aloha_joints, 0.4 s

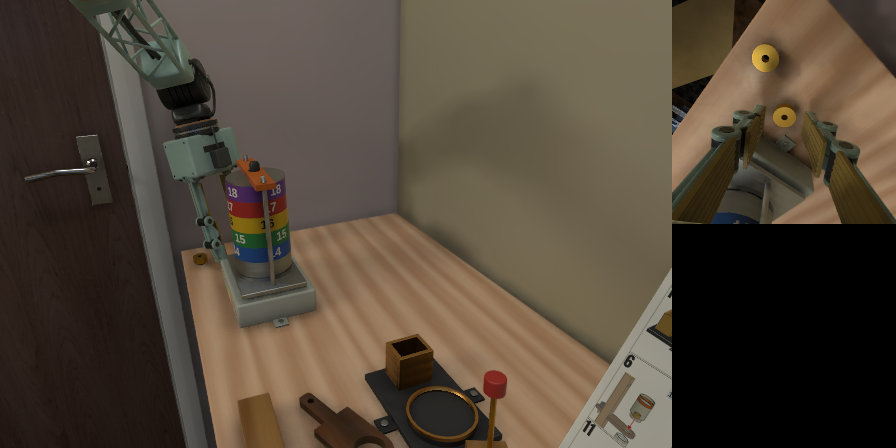R joints -66 74 50 -12 64 -52, 501 899 846, 13 -19 -97, 83 56 0, 50. Torso joints 236. Camera 408 -43 1273, 31 87 -39, 94 -35 -3
[-1.152, 1.290, 0.871, -0.216, 1.109, -0.906, 0.28, 0.236]

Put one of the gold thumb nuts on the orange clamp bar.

[-1.152, 1.308, 0.867, -0.218, 1.093, -0.903, 0.28, 0.236]
